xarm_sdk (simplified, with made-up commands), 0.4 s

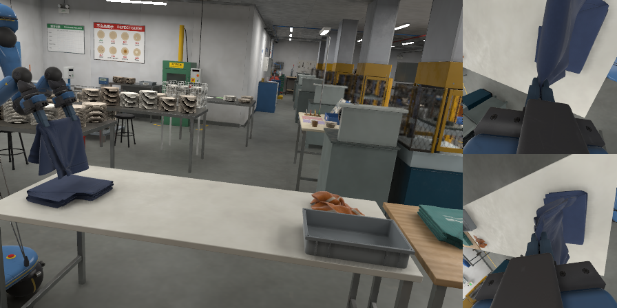R 565 -97 350, 44 0 -90, -90 0 -44, 7. L 565 93 351, 43 0 -90, -90 0 -43, 8. Base. Camera 1700 -1420 687, -21 94 -25, 97 24 8
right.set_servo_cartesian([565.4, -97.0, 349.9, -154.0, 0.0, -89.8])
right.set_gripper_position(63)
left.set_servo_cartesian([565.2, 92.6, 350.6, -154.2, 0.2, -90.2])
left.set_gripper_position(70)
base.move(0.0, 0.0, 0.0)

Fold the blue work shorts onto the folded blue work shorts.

right.set_servo_cartesian([564.3, -94.0, 351.1, -153.9, -0.2, -89.7])
right.set_gripper_position(57)
left.set_servo_cartesian([564.0, 95.7, 351.3, -154.1, 0.0, -90.1])
left.set_gripper_position(44)
base.move(16.3, -39.8, 2.0)
